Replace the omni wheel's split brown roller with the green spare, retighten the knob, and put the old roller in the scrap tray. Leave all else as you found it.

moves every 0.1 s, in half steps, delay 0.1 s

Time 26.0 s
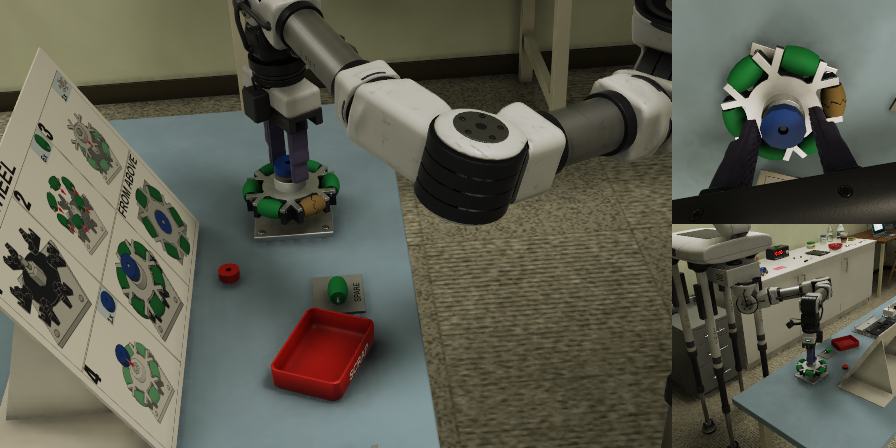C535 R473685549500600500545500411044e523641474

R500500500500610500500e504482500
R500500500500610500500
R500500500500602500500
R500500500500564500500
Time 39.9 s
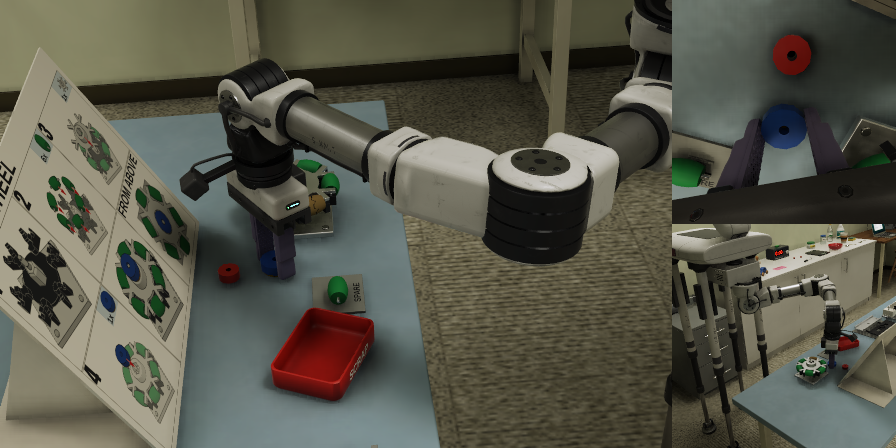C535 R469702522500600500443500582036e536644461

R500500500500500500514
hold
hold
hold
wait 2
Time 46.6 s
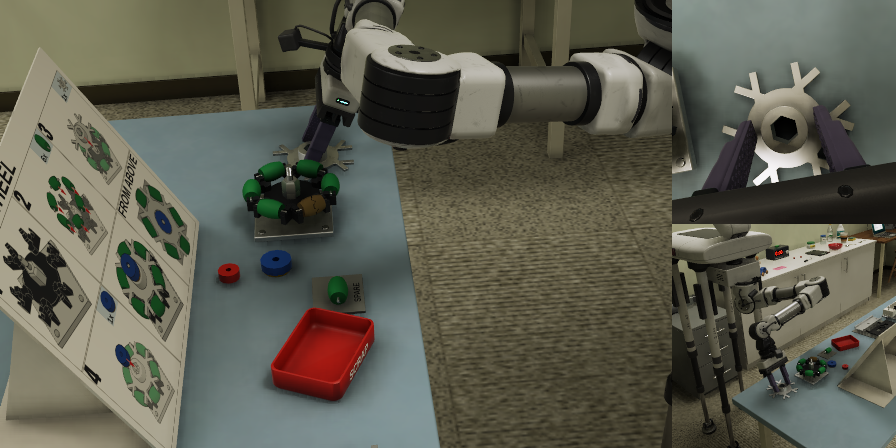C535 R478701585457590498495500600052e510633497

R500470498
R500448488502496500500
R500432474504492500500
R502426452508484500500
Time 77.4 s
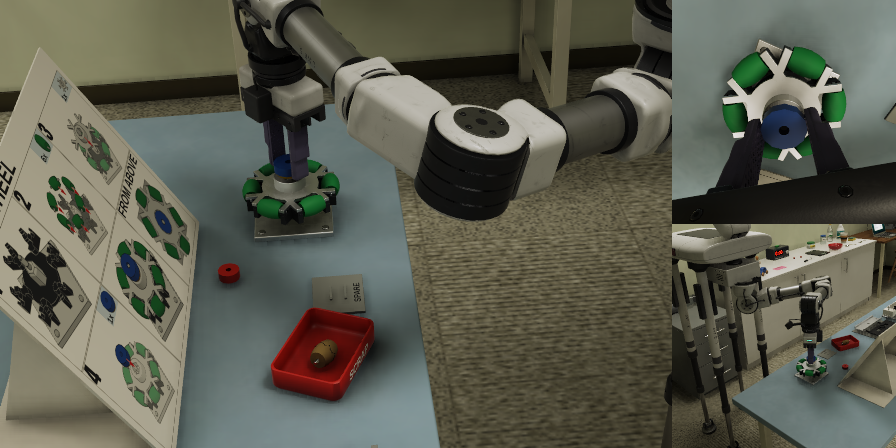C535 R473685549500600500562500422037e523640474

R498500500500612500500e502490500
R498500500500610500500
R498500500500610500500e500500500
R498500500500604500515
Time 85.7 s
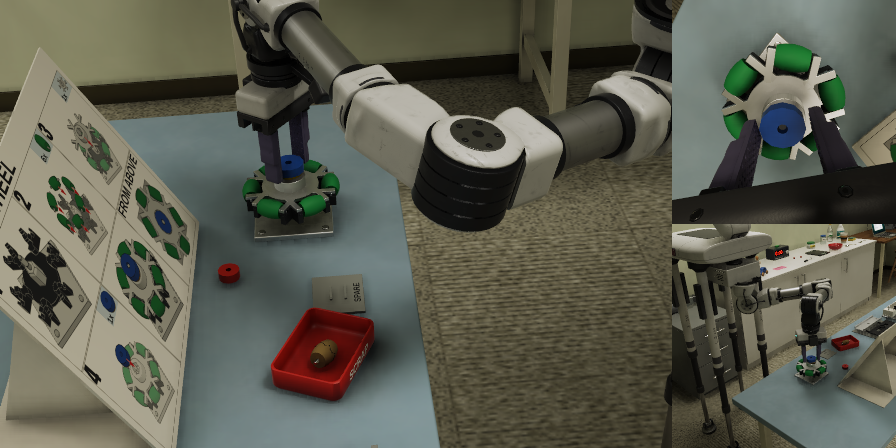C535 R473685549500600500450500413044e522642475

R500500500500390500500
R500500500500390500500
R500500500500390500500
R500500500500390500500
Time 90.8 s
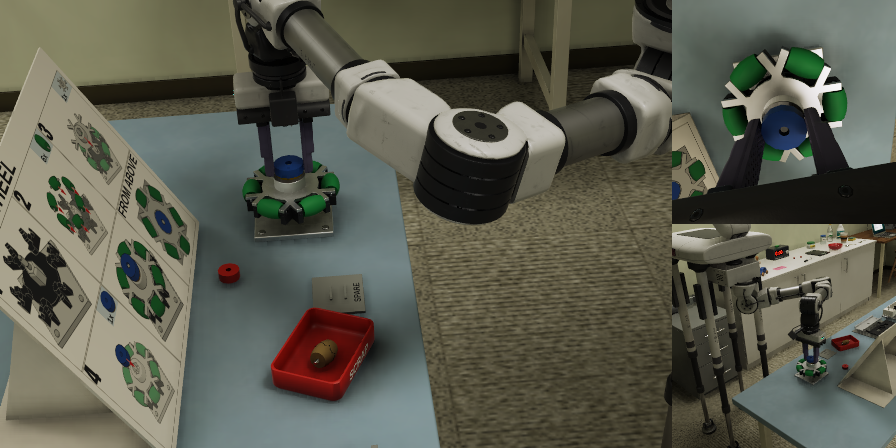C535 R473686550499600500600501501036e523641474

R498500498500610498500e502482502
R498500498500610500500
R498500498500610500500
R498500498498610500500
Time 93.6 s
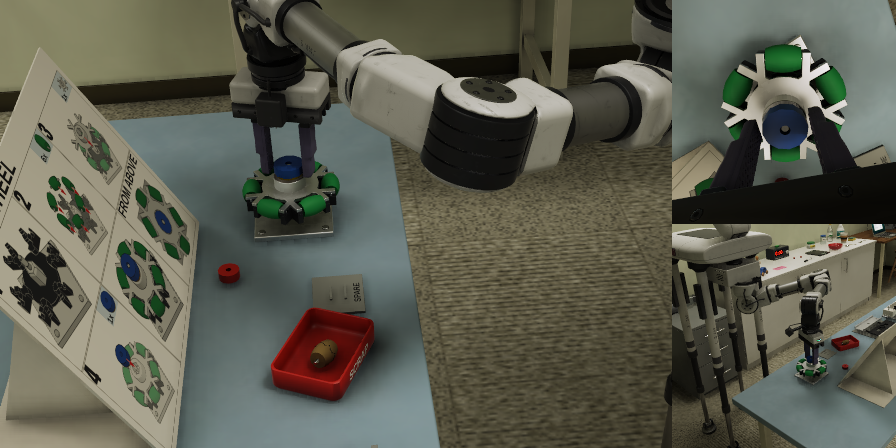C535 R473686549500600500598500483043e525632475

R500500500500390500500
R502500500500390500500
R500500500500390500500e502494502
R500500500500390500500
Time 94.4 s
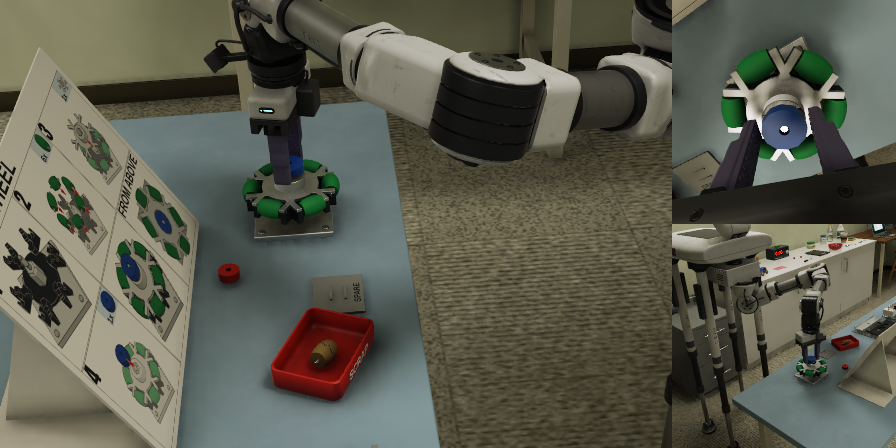C535 R473686549500600500513500599043e526626476

R500500500498390500500e498502500
R500500502498392500500
R500500500500390500500e500502500
R500498500500390500500e500506498
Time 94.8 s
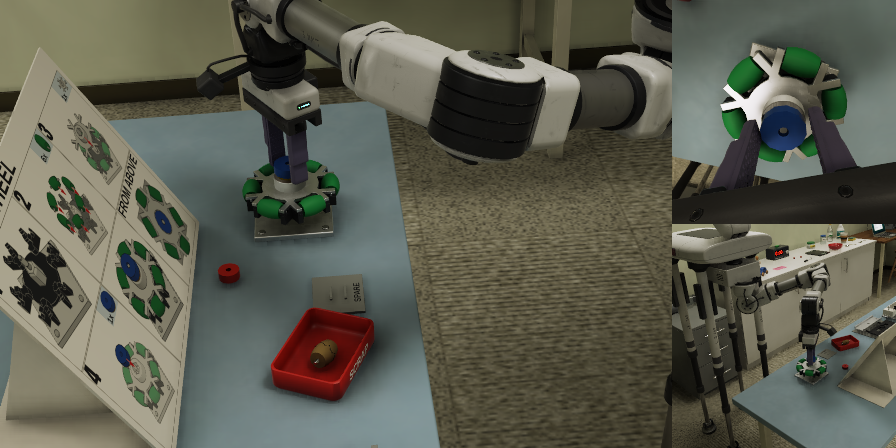C535 R473686549500600500438500578043e527625476

R500500500500398500500
R500500500500434500500
hold
hold
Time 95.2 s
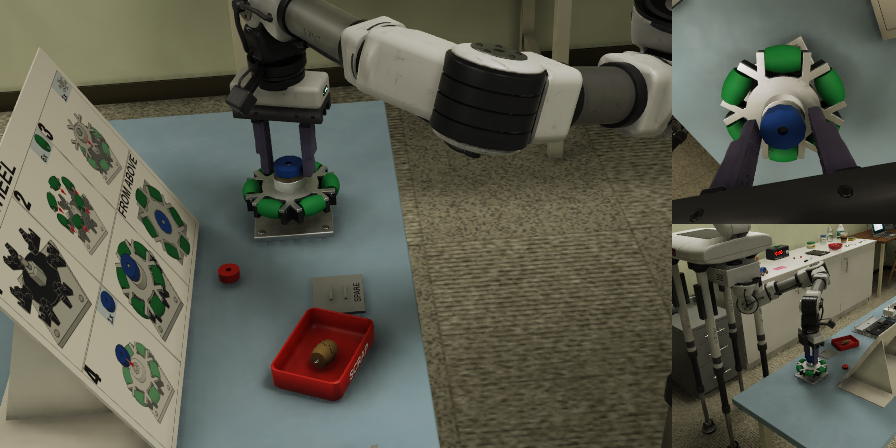C535 R473686549500600500403500525043e527624476

R500500500500500500460
R500500500500500500460
R500500500500500500460
hold
R500500500500500500462
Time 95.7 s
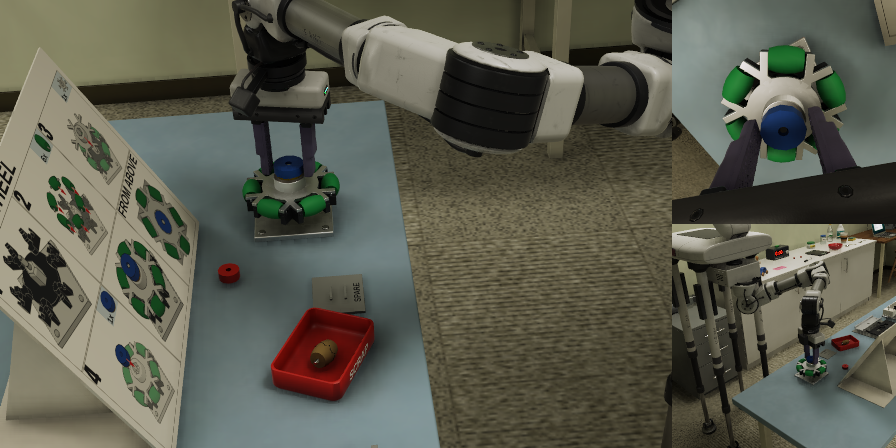C535 R473686549500600501402500520038e527623476

hold
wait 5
R498500500500546500500
R498500500500590500500
R498500500500610500500
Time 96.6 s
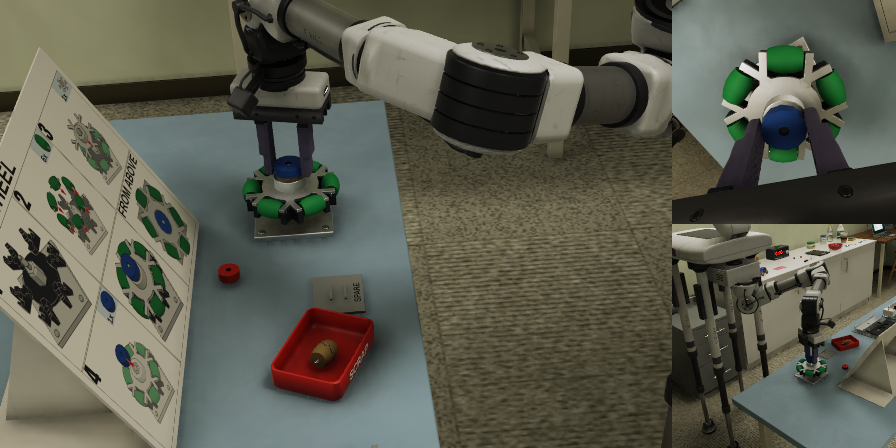C535 R473686549500600500405500532036e527624476

R498500500500610500500
R498500500500610500500
R498500500502612500500e490536496
R498500500502612500500
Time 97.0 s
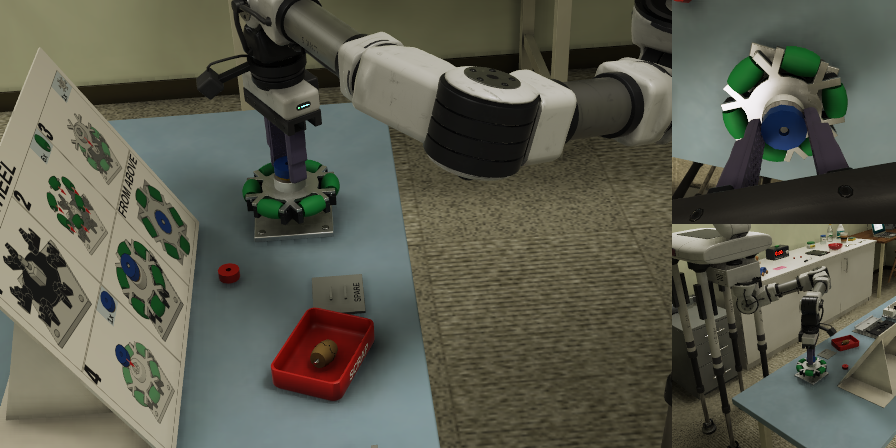C535 R473686549500600500456500590036e525630475

R498500500502610500500
R498500500502610500500
R498500500502610500500
R498500500502610500500
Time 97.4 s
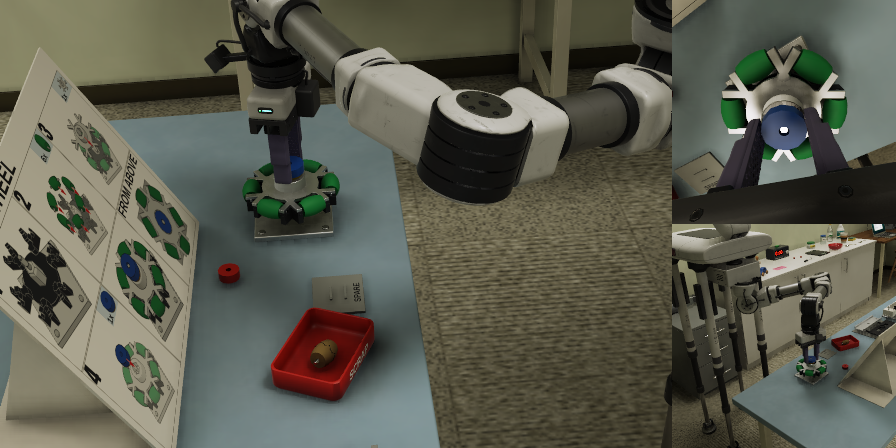C535 R473686549500600499535500594036e523636475

R498500500502612500500
R498500500502612500500
R498500500502610500500
R498500500502610498500e500506498
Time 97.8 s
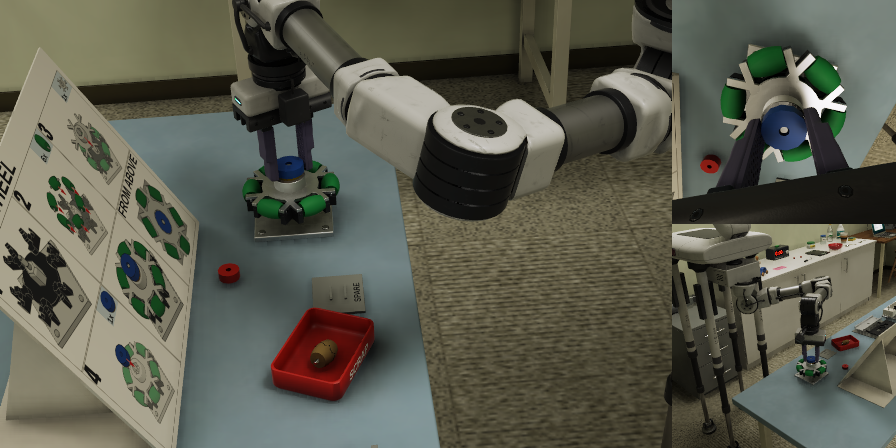C535 R473686549500600499592501540036e523640475

R498500500502610498500e502492500
R498500500502610498500
R498500500500610498500
R498500500500612498500
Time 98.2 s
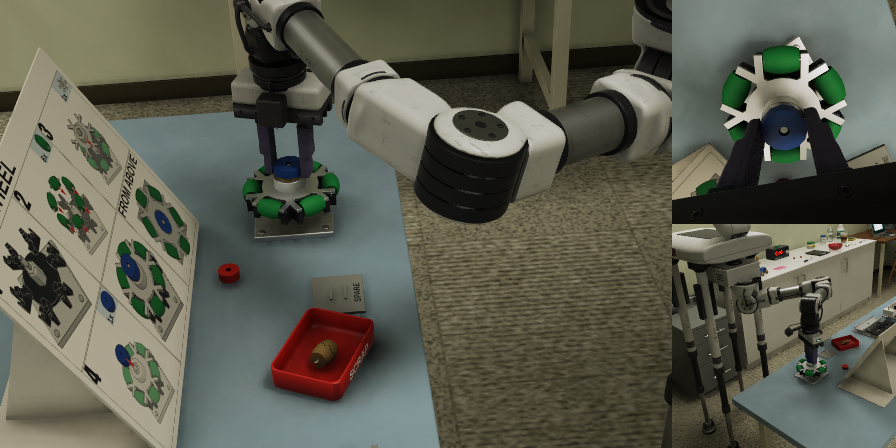C535 R473686549500600500592500462036e523641474

R498500500500612500500e502490500
R498500500500610500500
R498500500500610500500e500498500
R498500500500610500500
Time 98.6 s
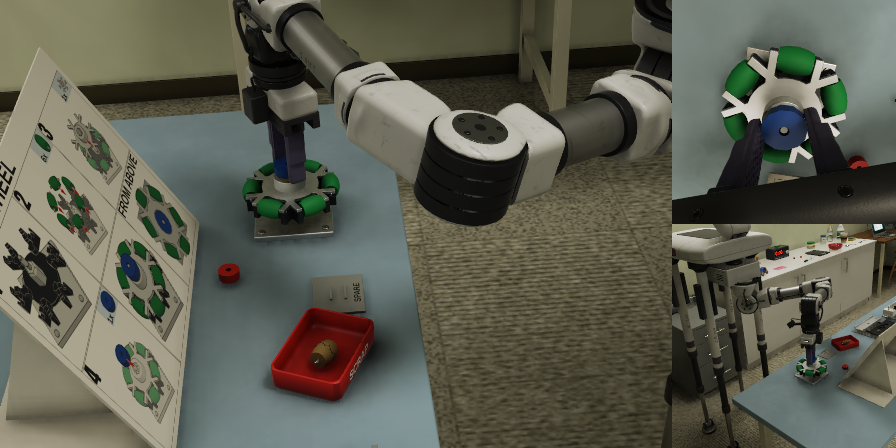C535 R473686549500600500545500411036e523641474

R498500500500612500500
R496500500500612500500
R498500500500604500514
R498500500500566500508
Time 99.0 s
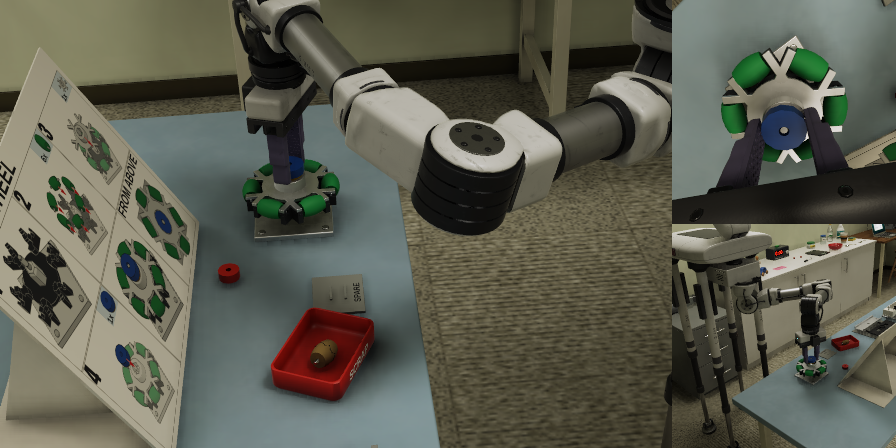C535 R473686549500600500457500410036e522644475

hold
hold
hold
hold
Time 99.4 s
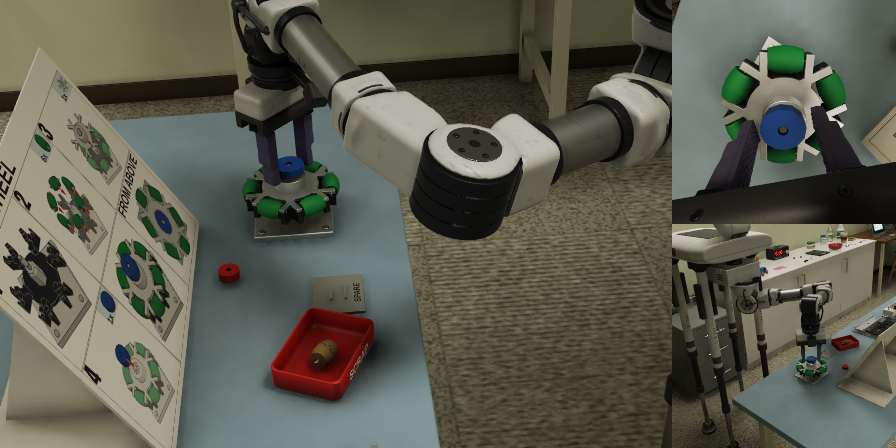C535 R473686549500600500433500426044e522645475

R500500500500492500500
R500500500500456500500
R500500500500416500500
R500500500500394500500
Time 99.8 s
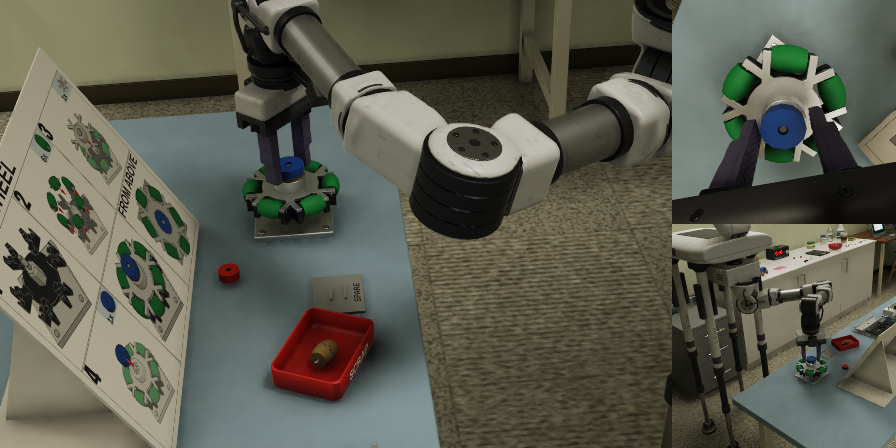C535 R473686549500600500443500418044e522644475

R500500500500390500500
R500500500500390500500
R500500500500390500500
R500500500500390500500
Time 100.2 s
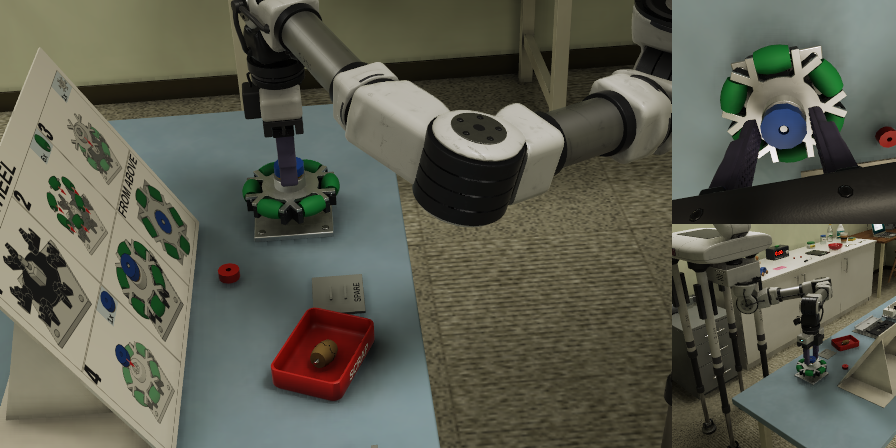C535 R473686549500600500508500400044e523641475

R500500500500390500500
R500498500500390500500
R500500500498390500500e504482502
R500500500500390500500
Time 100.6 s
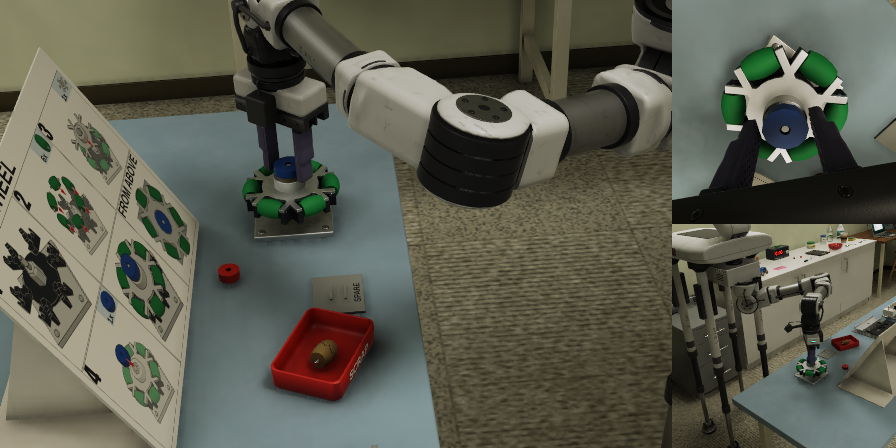C535 R473686549500600500584500445044e524636475

R500500500500390500500
R500500498500390500500
R500500500500390500500
R500500500500390500500
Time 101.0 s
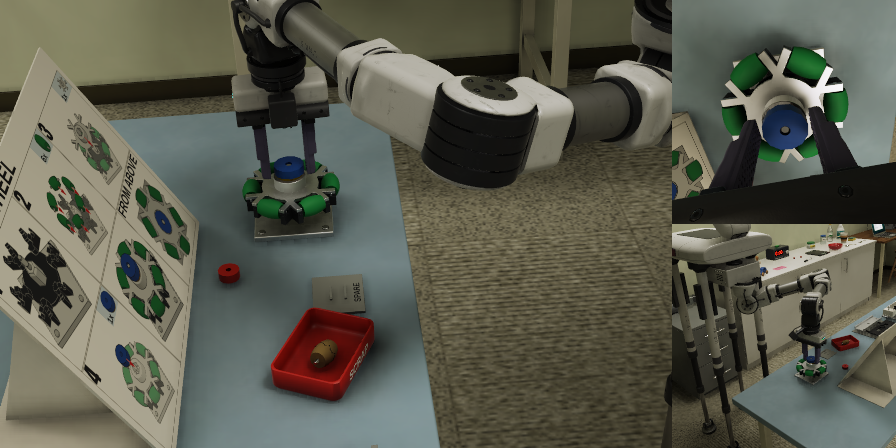C535 R473686549500600500597500522044e525631475

R500500500500390500500
R500500500498390500500
R502500500498390500500e500498500
R500500502500390500500e498508498
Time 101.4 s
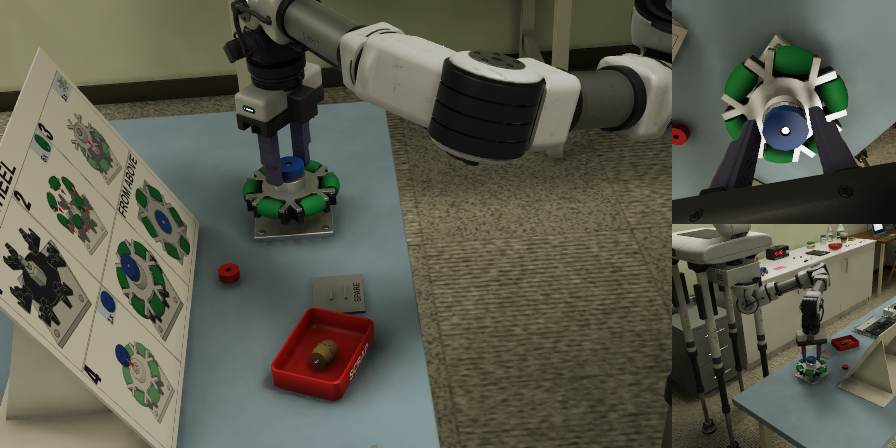C535 R473686549500600500560500580044e527625476

R500500500500390500500e502498498
R500498500500390500500e498504500
R500500500500390500500
R500502500500390500500e498504500
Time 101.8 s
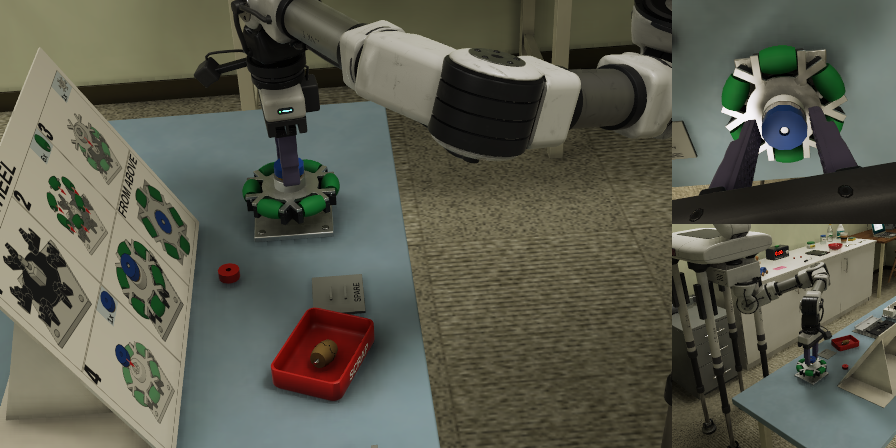C535 R473686549500600500474500596044e526626476

R500500500498390500500e498506500
R500500502498390500500
R500500500498398500500e502492502
R500498500500436500500
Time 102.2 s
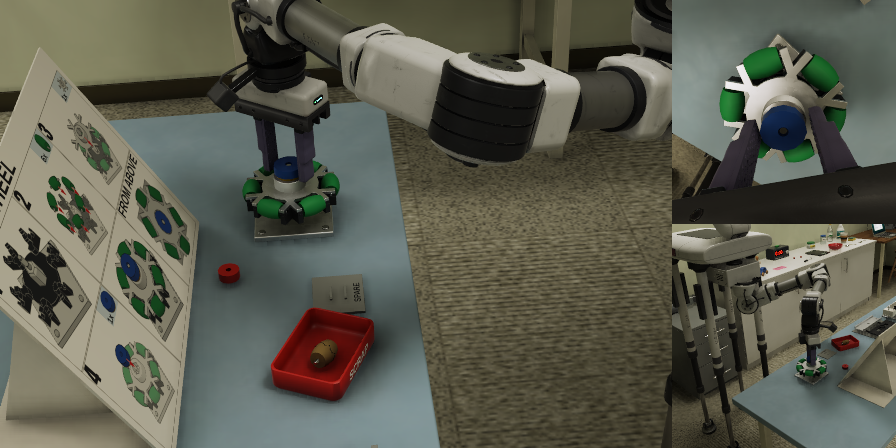C535 R473686549500600500412500548044e527625476

R500500500500476500500
R500500500500496500500
R500500500500500500460
R500500500500500500460
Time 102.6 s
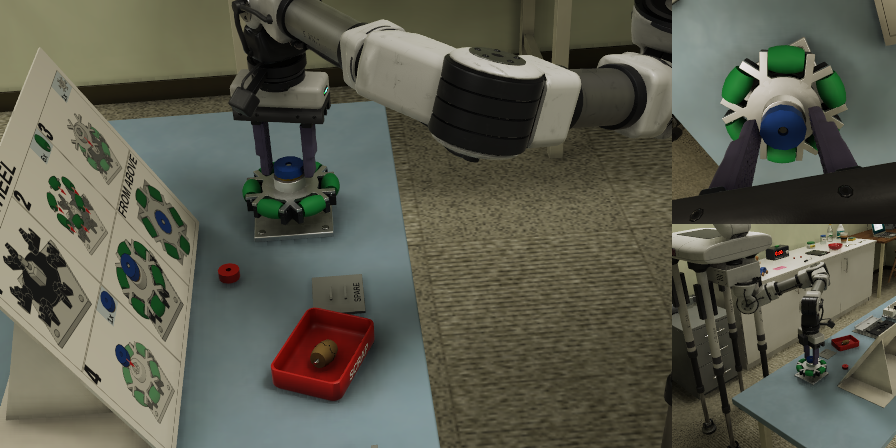C535 R473686549500600500402500520044e527625476

R500500500500500500460
R500500500
R500500500500500500464
hold
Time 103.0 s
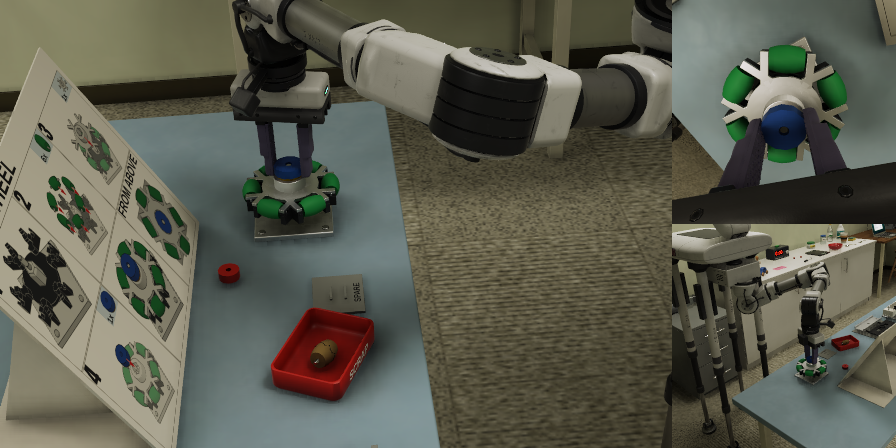C535 R473686549500600500402500520034e527625476

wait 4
R498500500500546500500
R498500500500592500500
R498500500502610500500
R498500500502612500500
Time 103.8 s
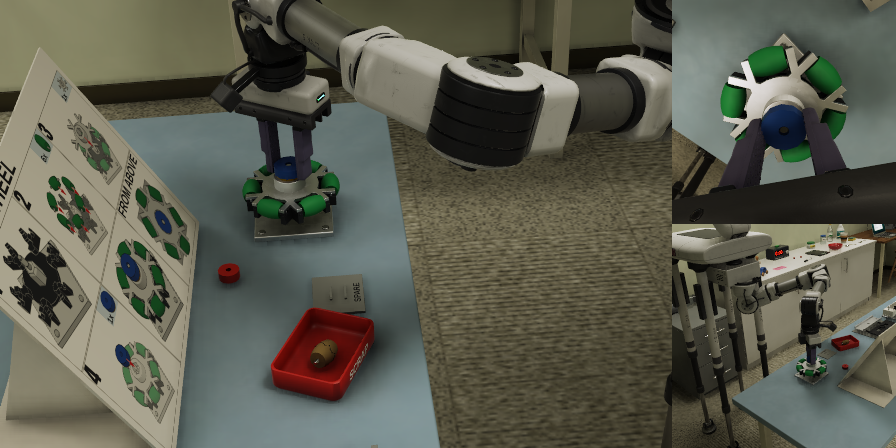C535 R473686549500600500419500558034e526627476

R498500500502612500500e490536496
R498500500502612500500
R498500500502612500500
R498500500502614500500
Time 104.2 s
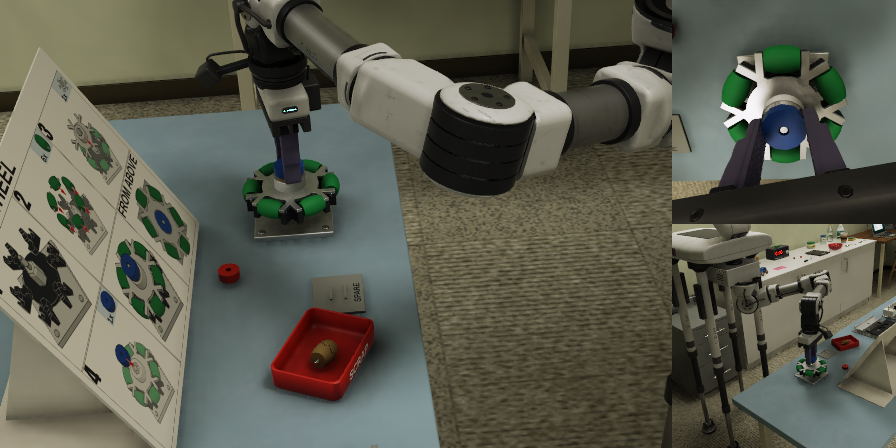C535 R473686549500600499476501597034e524634475

R498500500502614498500
R498500500502612498500
R498500500502612498500
R498500500502612498500
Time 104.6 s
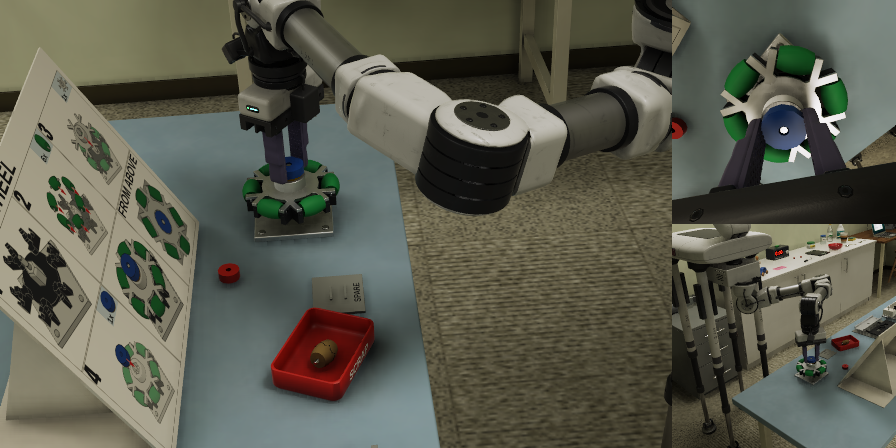C535 R473686549500600499563501578034e523638475

R498500500502612498500
R498500500502612498500e498504502
R498500500502612498500e502492500
R498500500500612498500
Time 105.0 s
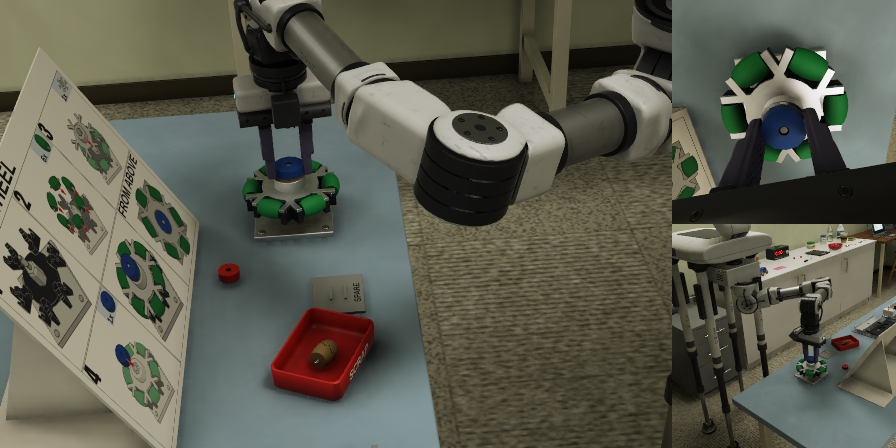C535 R473686549499600500600501507034e523641474

R498500500500614498500
R498500500500614498500
R498500500500612498500e500490502
R498500500500612498500
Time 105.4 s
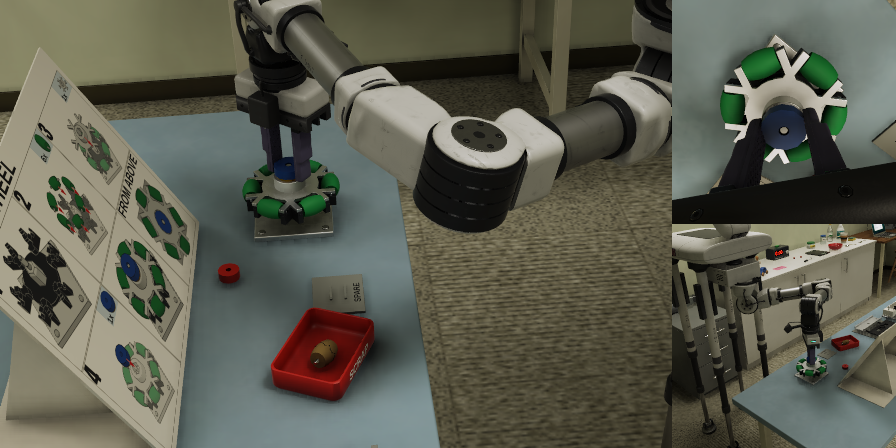C535 R473686549499600500573501432034e523643474

R498500500500612498500
R498500500500606498500
R498500500500588500500
R498500500500568500500
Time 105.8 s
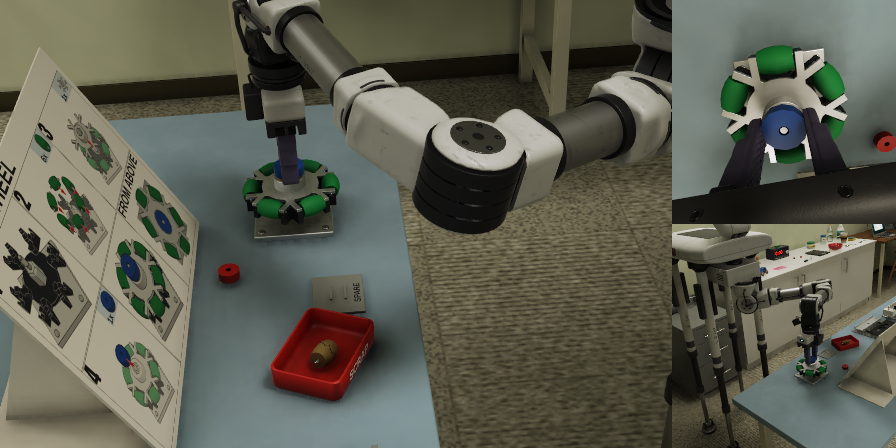C535 R473686549500600500505500400034e522643474

R498500500500540500500
hold
hold
hold
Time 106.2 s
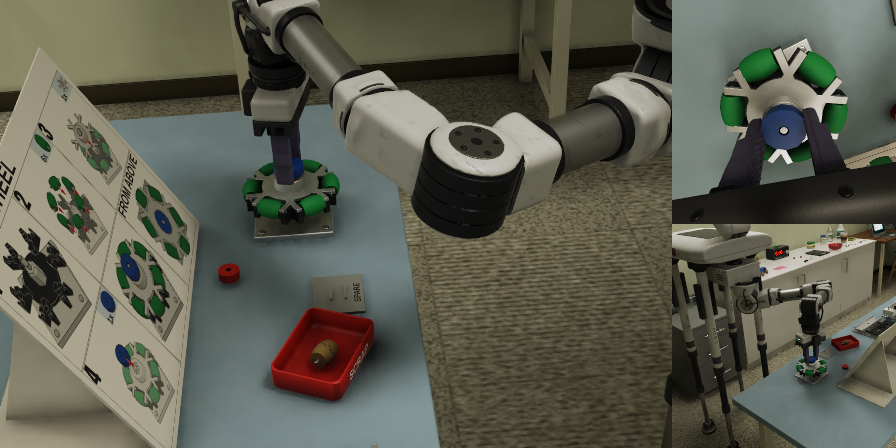C535 R473686549500600500483500402034e522644474

R500500500500500500500
hold
hold
hold
R500500500500500500526
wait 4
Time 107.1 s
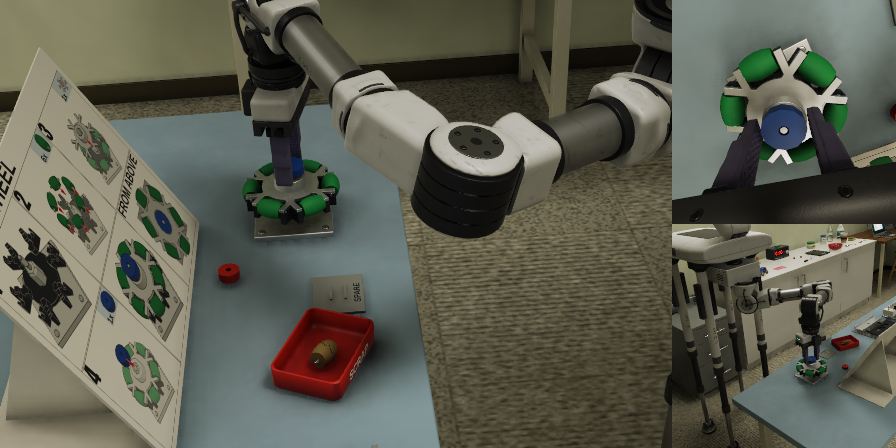C535 R473686549500600500483500402048e522644475

hold
R500496500
R500488500500502500500e502480502
R500472500500504502500e508458500
